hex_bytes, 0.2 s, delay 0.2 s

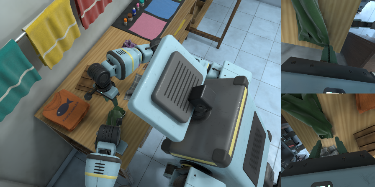R -156 903 450, 11 99 -10, -80 15 58, 45. L -125 938 231, 0 100 1, 87 0 -50, 2. Base. Camera 1811, -1 88 48, 100 2 0

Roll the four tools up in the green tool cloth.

8768728C29578448F8A55800800800800800800F64800800800
